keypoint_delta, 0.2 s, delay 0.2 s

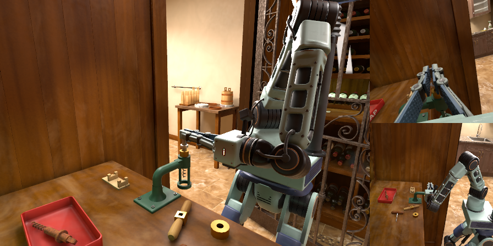R 7 175 603, -74 -1 67, 67 1 74, 7. Base. Camera 338, 0 23 97, 100 0 0

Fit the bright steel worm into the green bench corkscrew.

R500514499504501506495501496 B500500500
